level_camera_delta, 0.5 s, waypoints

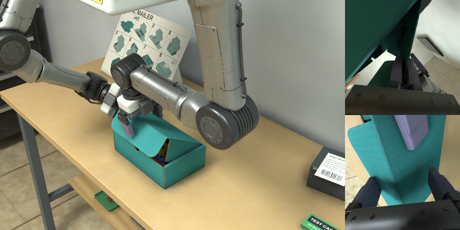R -85 629 968, 15 98 13, 75 -20 63, 94. L -111 644 1043, 81 23 -54, 45 -83 32, 8. Base. Camera 773, 0 53 85, 100 0 0

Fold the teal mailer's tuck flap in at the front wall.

R519519514500500499501 L498502499502500497497 B500500500
